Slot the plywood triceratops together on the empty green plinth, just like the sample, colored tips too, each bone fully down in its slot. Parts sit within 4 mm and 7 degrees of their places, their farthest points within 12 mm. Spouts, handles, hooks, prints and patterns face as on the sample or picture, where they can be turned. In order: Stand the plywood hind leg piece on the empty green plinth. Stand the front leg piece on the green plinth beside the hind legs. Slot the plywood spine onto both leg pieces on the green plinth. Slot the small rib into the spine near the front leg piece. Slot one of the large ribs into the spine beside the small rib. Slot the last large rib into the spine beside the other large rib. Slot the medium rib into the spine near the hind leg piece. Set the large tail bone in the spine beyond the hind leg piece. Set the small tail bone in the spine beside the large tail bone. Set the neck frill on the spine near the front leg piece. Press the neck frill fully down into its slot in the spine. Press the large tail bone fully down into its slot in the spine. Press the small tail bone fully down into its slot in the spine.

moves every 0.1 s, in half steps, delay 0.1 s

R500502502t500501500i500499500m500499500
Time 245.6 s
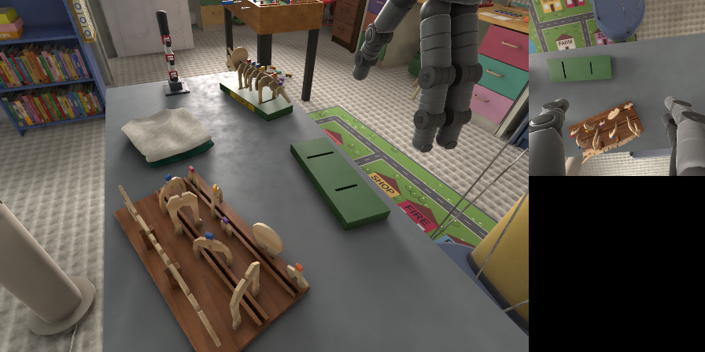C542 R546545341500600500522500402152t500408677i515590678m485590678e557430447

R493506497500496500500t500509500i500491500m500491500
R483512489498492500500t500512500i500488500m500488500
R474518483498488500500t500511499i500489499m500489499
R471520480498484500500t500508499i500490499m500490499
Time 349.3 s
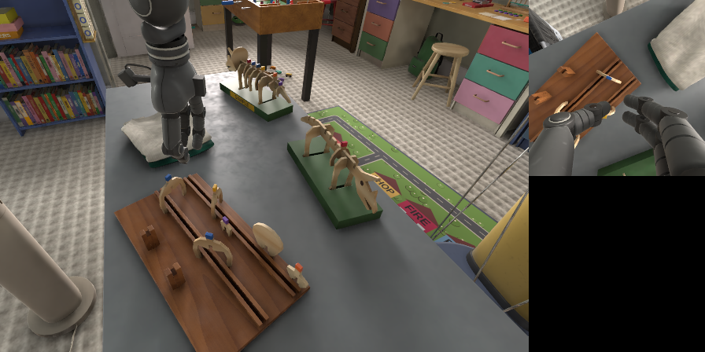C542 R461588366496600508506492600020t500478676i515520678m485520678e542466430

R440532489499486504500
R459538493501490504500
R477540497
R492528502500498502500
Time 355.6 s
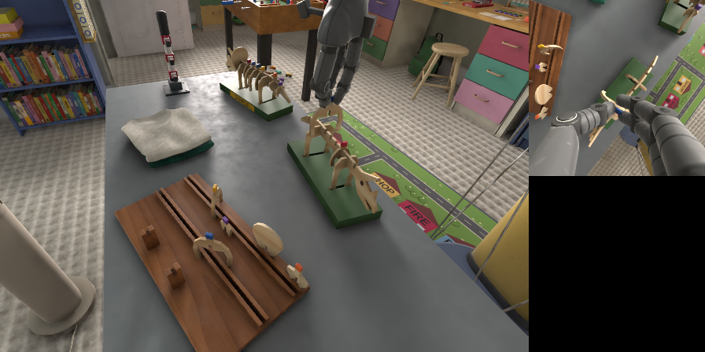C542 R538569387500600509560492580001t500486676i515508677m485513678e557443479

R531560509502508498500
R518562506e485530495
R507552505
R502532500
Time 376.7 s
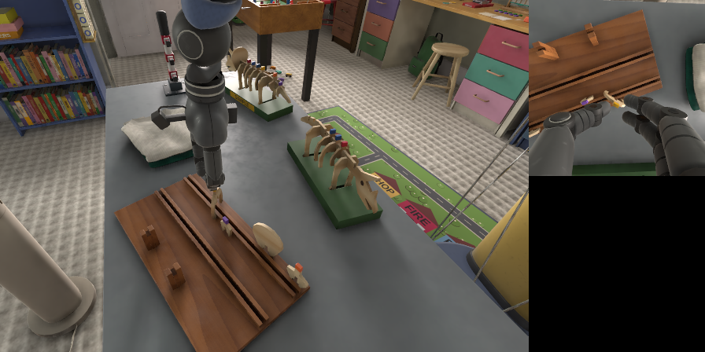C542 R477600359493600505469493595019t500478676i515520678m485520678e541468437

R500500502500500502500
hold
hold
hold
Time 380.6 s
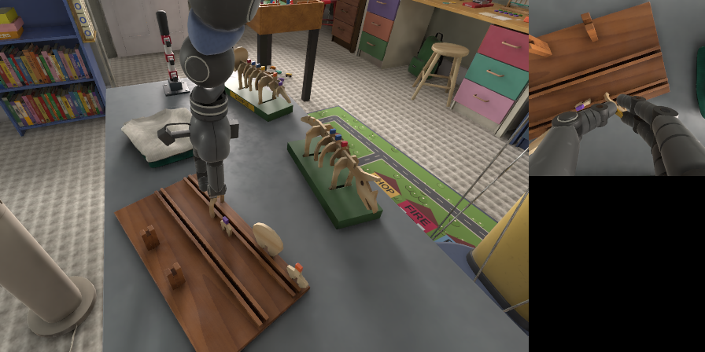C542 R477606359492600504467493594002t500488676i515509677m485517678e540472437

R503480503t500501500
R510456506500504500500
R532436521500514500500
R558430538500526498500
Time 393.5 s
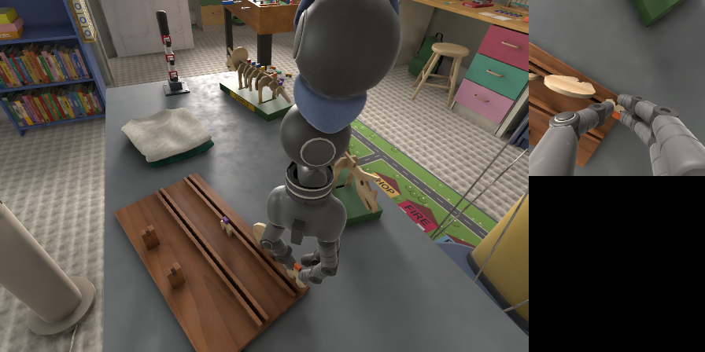C542 R520612319504600499594496466005t500484677i515509678m485514678e539487420

Rt500507498m500494499
Rt500505498m500494498
hold
Rt500504499
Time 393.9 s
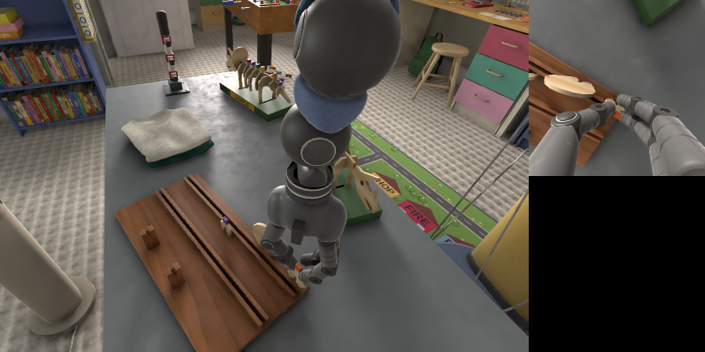C542 R520612319504600499594496466002t500487676i515509677m485513679e539487420

hold
hold
R500482502
R502460508500498500500
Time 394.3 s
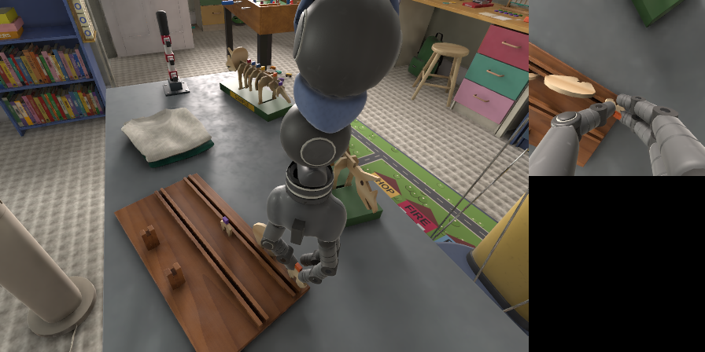C542 R520612319504600499594496466002t500487676i515509677m485513678e539487420

R505438532500490500500
R510430559500480500500
R512432581500472500500
R516444595500466498500e508442588
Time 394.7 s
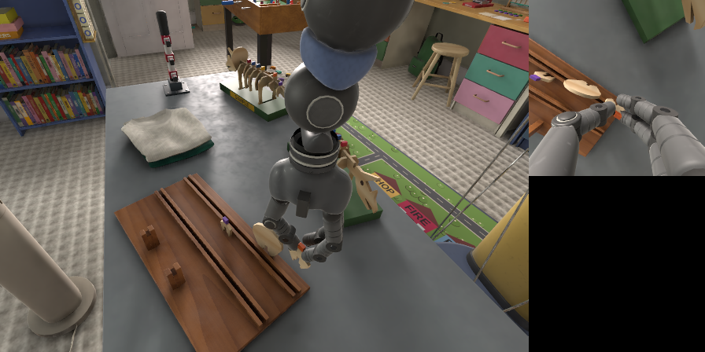C542 R521599327503600499597497475002t500487676i515509677m485513678e539477432

R517454601500464498500e511446594
R515458603500462498500e516450595
R516464605502462498500
R516468607502462498500
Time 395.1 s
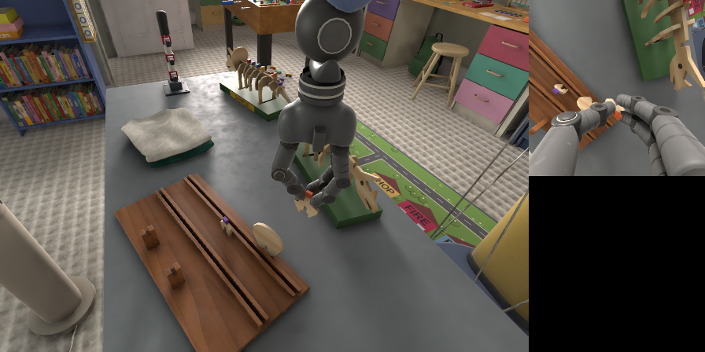C542 R524589348504600499600496502002t500487676i515509677m485513678e542466452

R516470607502462498500
R517472609501462496500e528466596
R516472607499462496500e534464593
R516472607500460498500
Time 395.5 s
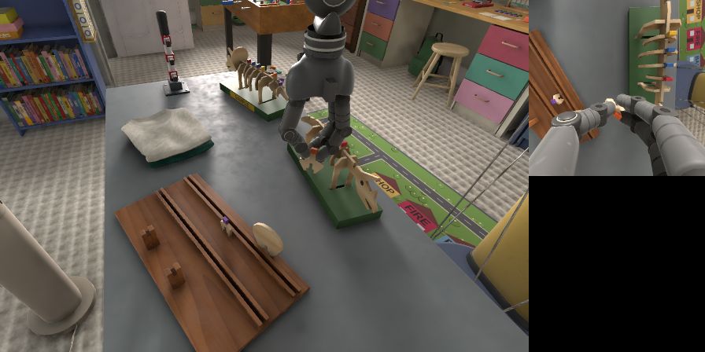C542 R527582370505600501596495529002t500487676i515509677m485513678e548460473

R519476609502460498500
R516478607502462498500
R516484607502462498500
R515490603502462500500e543484580
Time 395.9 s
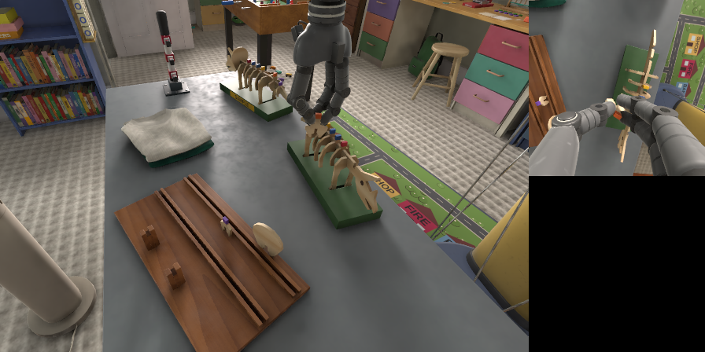C542 R531577392505600501584495554002t500487676i515509677m485513678e557456493

R514498589502468500500e540486567
R511506573502474498500
R508520564502478498500
R508532554502480500500
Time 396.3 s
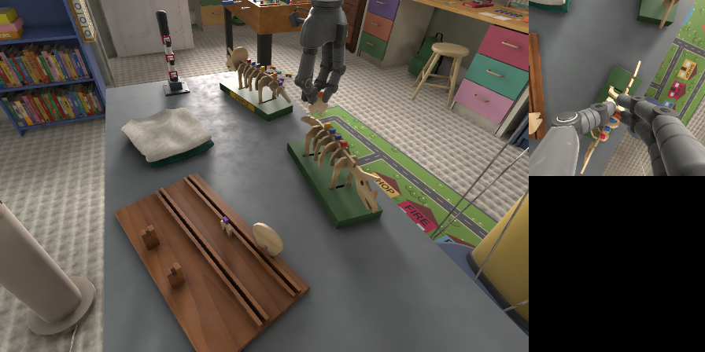C542 R533577410505600503569494572002t500487676i515509677m485513678e564456506

R506542536502486500500
R502542516
R501528504
R500512500500500500500
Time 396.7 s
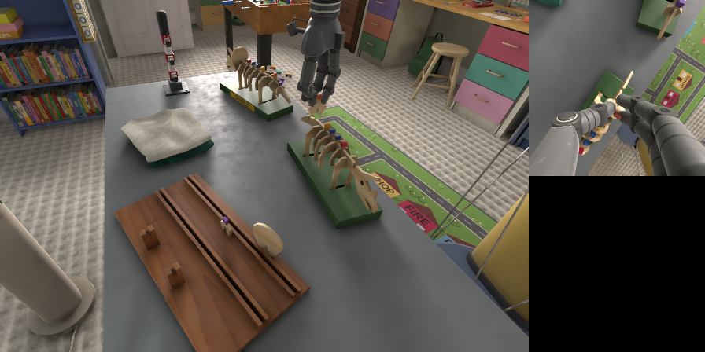C542 R534584417505600504563494577002t500487676i515509677m485513678e564460509

hold
hold
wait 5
R500502498
hold
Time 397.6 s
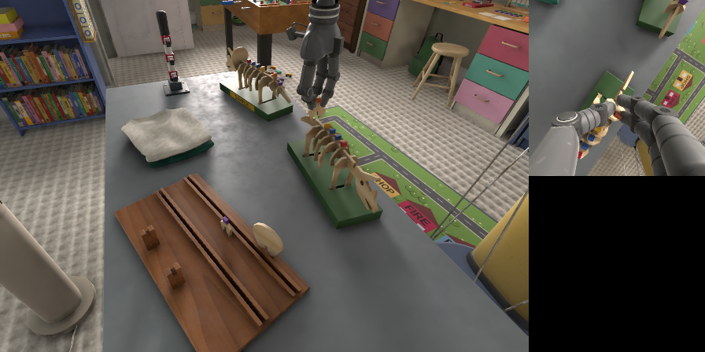C542 R534585417505600504563494577002t500487676i515509677m485513678e564460509

Rt500503499m500493498
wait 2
R498508498502498500500
R498514498502498498500
R498516498
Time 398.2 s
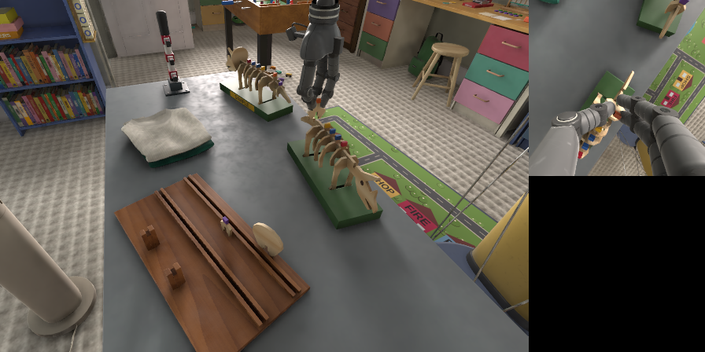C542 R534586416506600505563493578002t500486677i515509677m485513679e563461507

R500514500502500498500
R500512500e497494495
R500512500
R500508500
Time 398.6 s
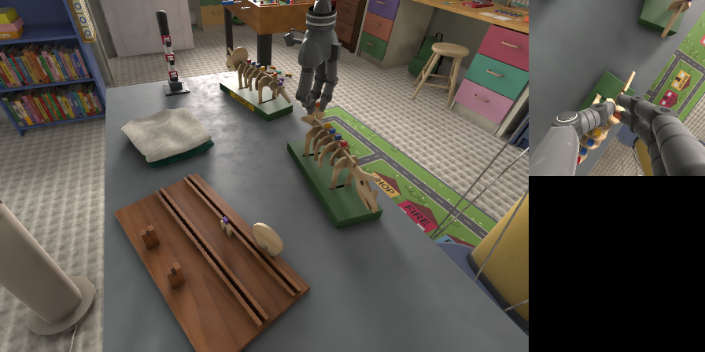C542 R534588416507600505562492578002t500486677i515509677m485513679e562461506

hold
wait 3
Rt500502499m500497499
Rt500499500m500499500
Rt500498500i500502500m500502500
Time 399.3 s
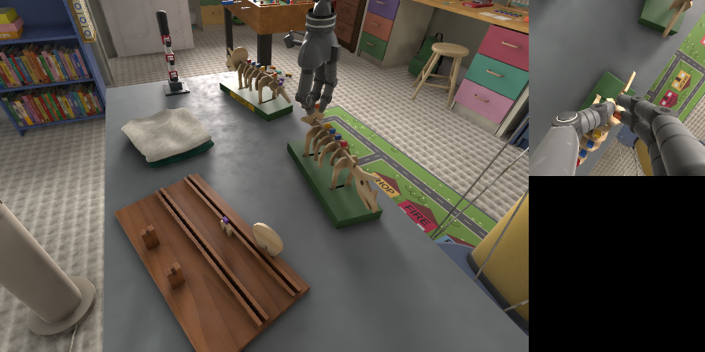C542 R534589416507600505562491578003t500486677i515509677m485513679e562461506

Rt500497500i500503500m500503500
Rt500496500i500505500m500504500
Rt500495500i500506501m500505500
Rt500497500i500506501
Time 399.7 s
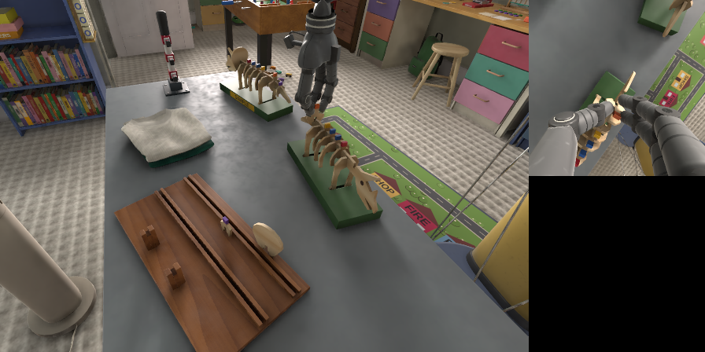C542 R534589416507600505562491578011t500481677i515513677m485517679e562461506

Rt500499500m500502500
Ri500503500m500500499
Ri500502500
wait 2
R500482500t500498500i500503500m500502500
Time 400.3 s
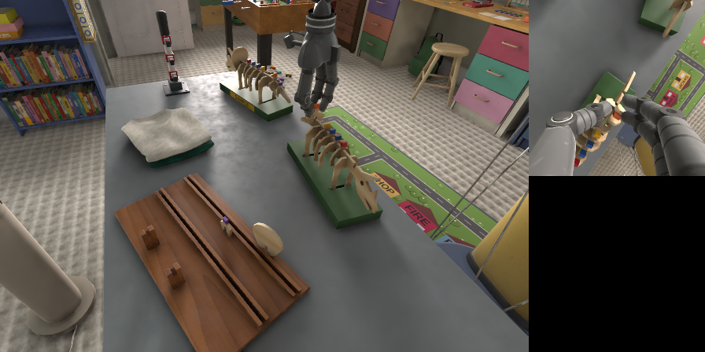C542 R534589416507600505562491578015t500480677i515518678m485518678e562461506

R497462497500502500500
R484448477500510502500m500502500
R469448454500522502500
R453468431500534502500
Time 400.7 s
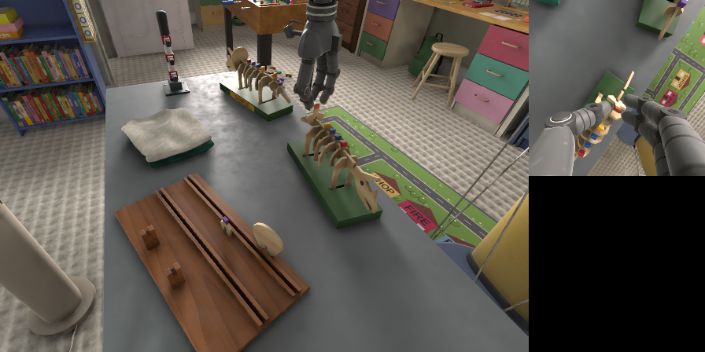C542 R532581413506600505566492575019t500478677i515521678m485520678e562457503

R442494419500542500500e463494426
R439514413498544500500
R439522413498544502500
R440528415499544504500
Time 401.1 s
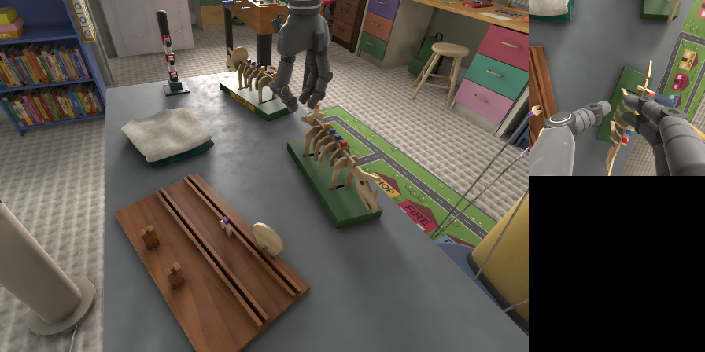C542 R520579397508600503585492552020t500478677i515521678m485520678e554458487

R439530413499542504500
R442534415501542504500
R440534415501542504500e468528413
R440534415499542504500e472528414
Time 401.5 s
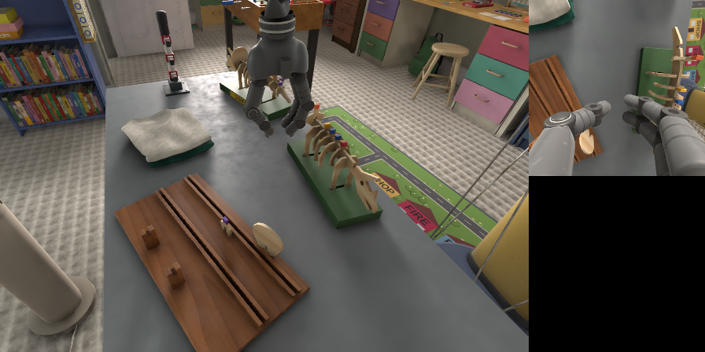C542 R508585378507600502597493523020t500478677i515521678m485520678e546465468

R442536417499542504500
R442538419499542504500
R445540422501542504500
R452538433501536504500
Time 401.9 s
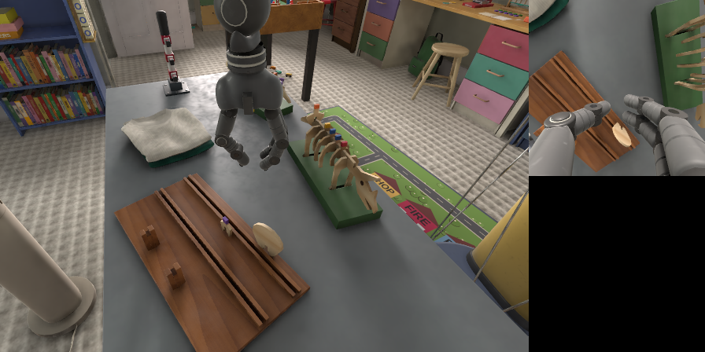C542 R496592361506600500600494493020t500478677i515521678m485520678e540473449

R460536443501528504500
R467536454498524502500
R471538462498522502500
R480542476498514502500
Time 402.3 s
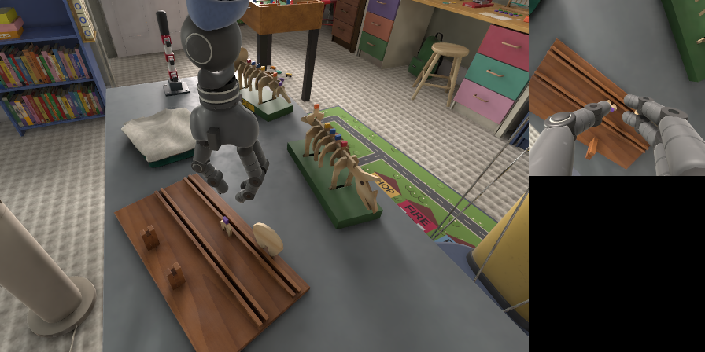C542 R488600349505600500596495472020t500478677i515521678m485520678e538482436

R491540486500508502500
R497526497
R500510500
R501502504498500502500
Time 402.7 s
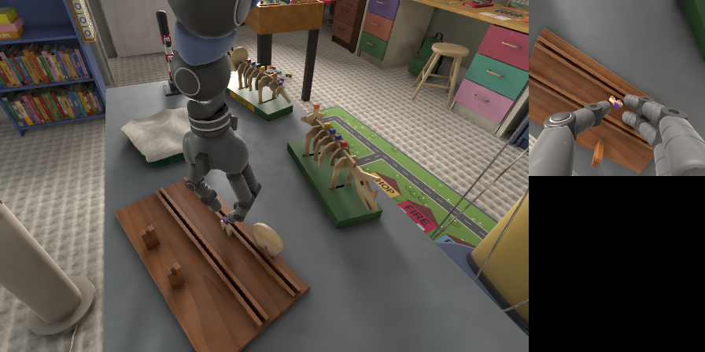C542 R485606345505600500594495467020t500478677i515521678m485520678e538486433

hold
hold
hold
hold
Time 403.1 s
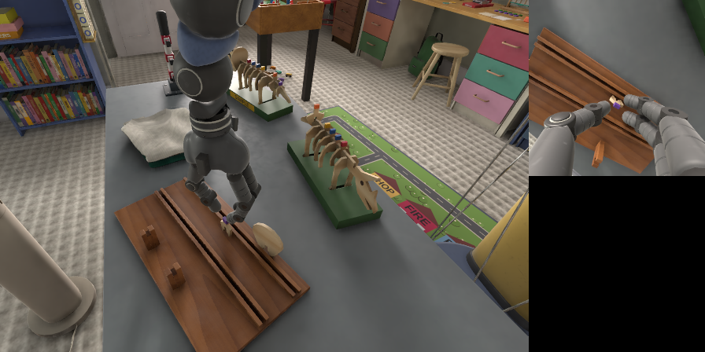C542 R486606345504600499594496467020t500478677i515521678m485520678e538486434

hold
hold
R501498504
hold
R503500503
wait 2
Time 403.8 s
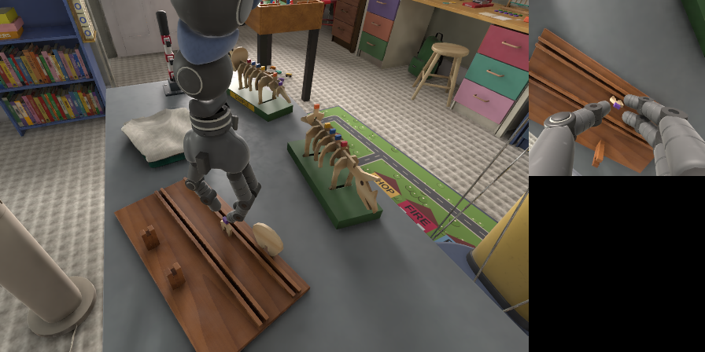C542 R486606346504600499594496467020t500478677i515521678m485520678e538486434

R500510502
R502520500t500503500i500497500m500497500
R502528500t500504499i500499500m500498500e499506488
R500526500500498500500t500502500i500498500m500498500e500506490
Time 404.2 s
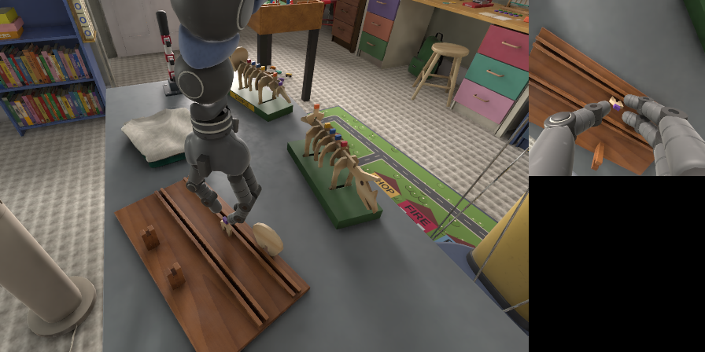C542 R486609346504600499594496467017t500479677i515520678m485519678e538487433

R500522502t500503499m500499500
R502518502t500505498i500497499m500497499
R500510502t500499500i500499500m500499500
Rt500498501
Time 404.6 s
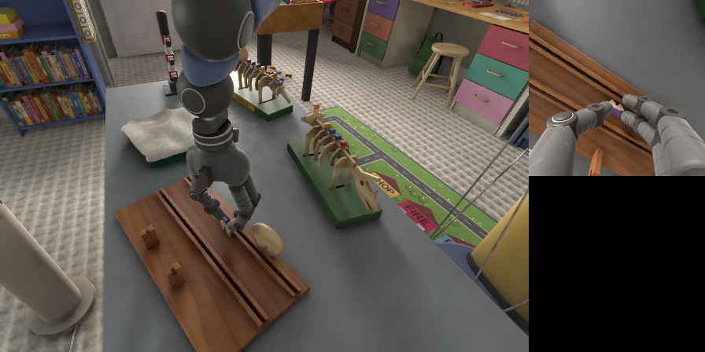C542 R486613346504600499595496468011t500484675i515518677m485517678e538489432

hold
Rt500503500i500497500m500497500
Rt500505500i500496500m500496500
Rt500505500i500496500m500495500
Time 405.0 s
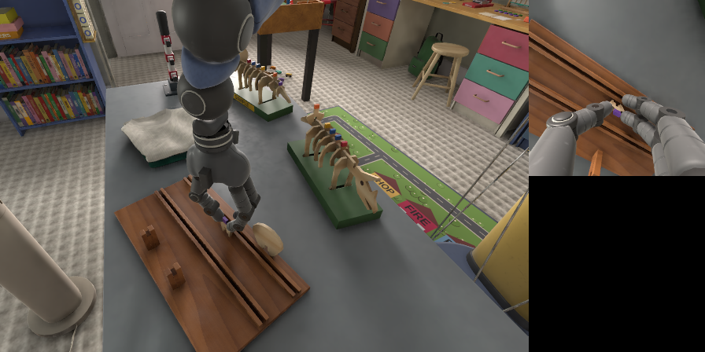C542 R486613346504600499595496468011t500483676i515517678m485516678e538489432

Rt500502500i500496500m500501500
Rt500499500i500496501m500501500
Ri500496501
Ri500495500
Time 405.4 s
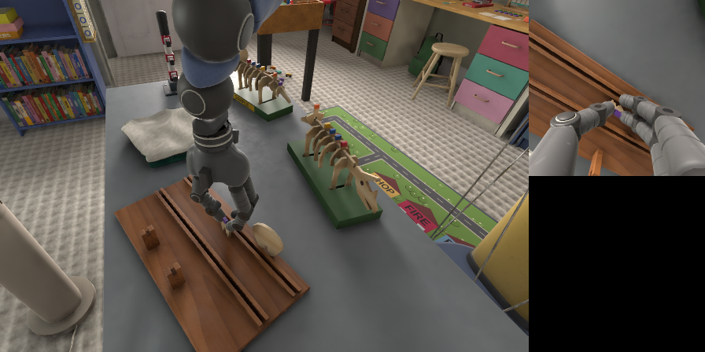C542 R486613346504600499595496468007t500485677i515512678m485516678e538489432

Rt500502499i500499499m500498499
Rt500506498i500498498m500496498
Rt500506498i500498499m500495499
Ri500498499m500496499
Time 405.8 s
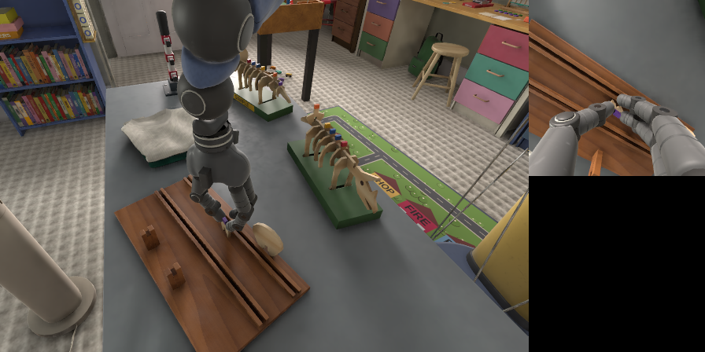C542 R486613346504600499595496468003t500486676i515509677m485515678e538489432

hold
Rm500495498
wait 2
R503480503
R507456511500498500500
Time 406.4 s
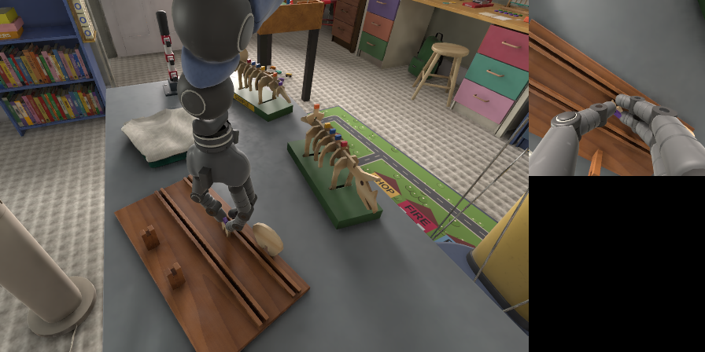C542 R486613346504600499595496468001t500487676i515507677m485515678e538488433

R520434532500486500500
R536430557500474498500
R544430576500468498500
R550436585500464498500
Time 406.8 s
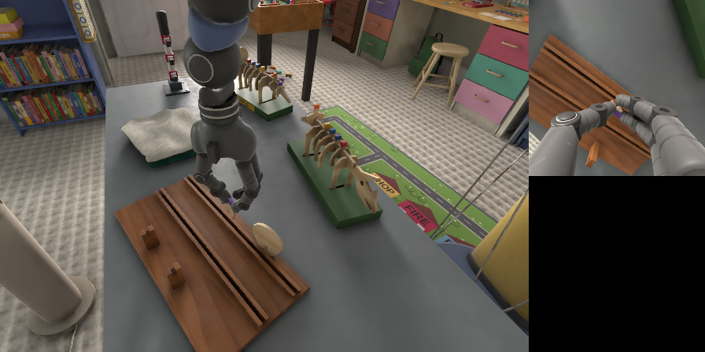C542 R490600353504600500598496480001t500487676i515507677m485515678e539477446

R553442586500462498500e523434593
R555444588500460498500e527438592
R555446588499460496500
R556448592501460496500
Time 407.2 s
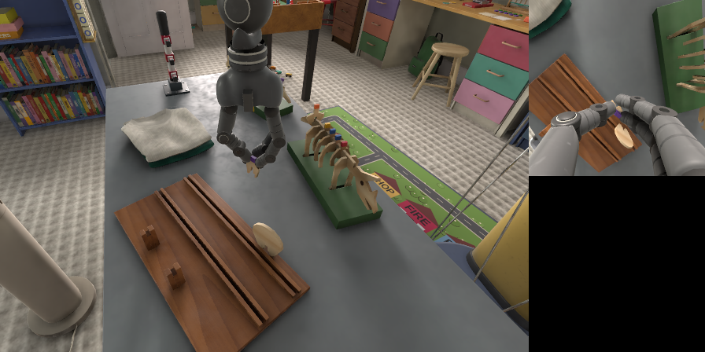C542 R501587371504600500600496507001t500487676i515507677m485515678e545465466

R554450592501460496500
R556450592502458498500
R556454592502458498500e544458586
R556458592502458498500e548460585
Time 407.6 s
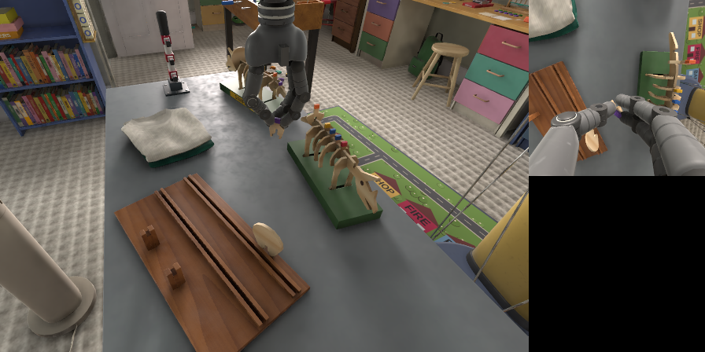C542 R512576390504600501593496535001t500487676i515507677m485515678e553457485

R557468596501456496500e551468587
R559478595501456496500e553478586
R553494586502460498500
R546510574502466498500
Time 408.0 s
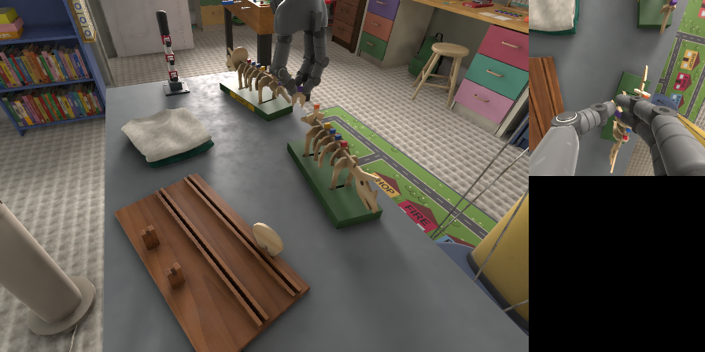C542 R524570409504600503578495562001t500487676i515507677m485515678e564452504

R536528557502474498500
R527544547502480498500
R520558534502484498500
R513564522502490498500e496526511
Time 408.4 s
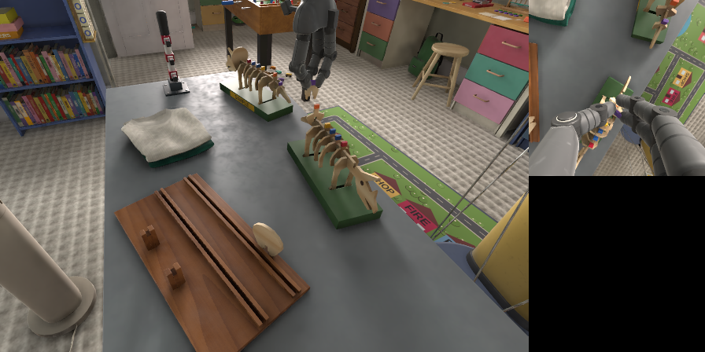C542 R531576421504600504566494575001t500487676i515507677m485515678e568457512

R507562511e492520502
R503552503500498500500
R500532500
R500512500
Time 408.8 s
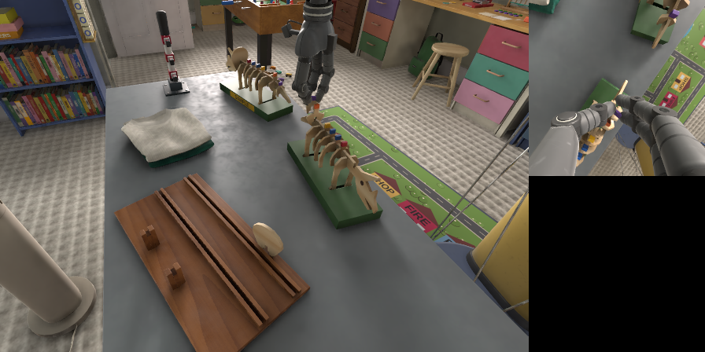C542 R532587423505600504563493577001t500487676i515507677m485515678e566461512

hold
hold
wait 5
R500504498
hold
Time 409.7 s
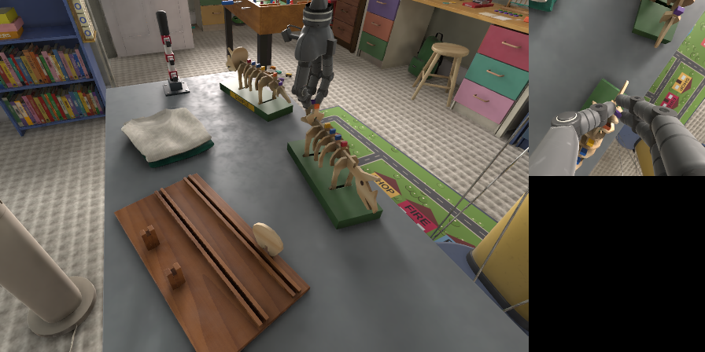C542 R532588423505600504563494577001t500487676i515507677m485515678e566462512

R500502498
hold
hold
R500504500502498500500
R498504500502494500500
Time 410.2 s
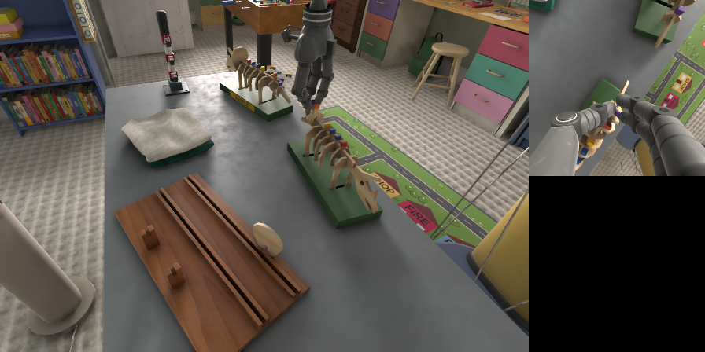C542 R532588422505600504563493577001t500487676i515507677m485515678e566462512

R498506500502494500500
R500506500502494500500
R500506500502494500500
R498504500502492500500
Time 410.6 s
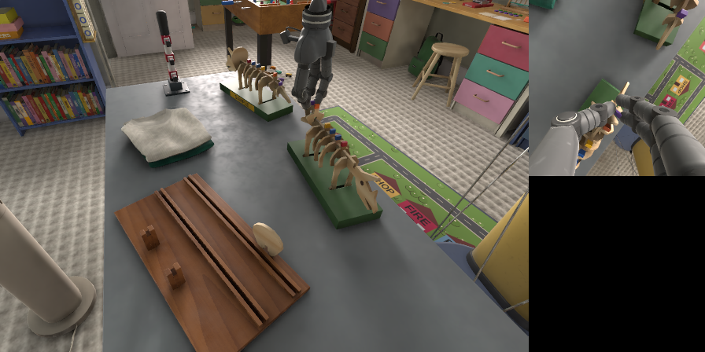C542 R532589423505600506559492580001t500487676i515507677m485515678e565461510

R498504500504492499500
R500506500504494499500
R500510500
R500512500500498500500
